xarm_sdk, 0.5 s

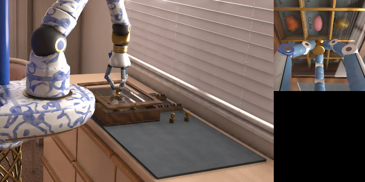R 428 257 110, 0 -1 -100, 87 -50 0, 18, tips 0 -17 146, 13 8 146, -16 9 146. Base. Camera -324 -1386 614, 44 86 -27, 90 -44 7
arm.set_servo_cartesian([428.3, 257.0, 109.9, 179.9, 0.3, 60.1])
arm.set_gripper_position(106)
arm.move_thumb(0.0, -16.9, 146.0)
arm.move_index(12.6, 7.7, 145.7)
arm.move_middle(-16.4, 9.4, 146.0)
base.move(0.0, 0.0, 0.0)

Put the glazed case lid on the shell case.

arm.set_servo_cartesian([427.1, 259.6, 105.5, 180.1, 0.1, 60.2])
arm.set_gripper_position(118)
arm.move_thumb(0.0, 10.5, 129.5)
arm.move_index(-19.1, -10.4, 119.7)
arm.move_middle(16.8, -12.4, 119.0)
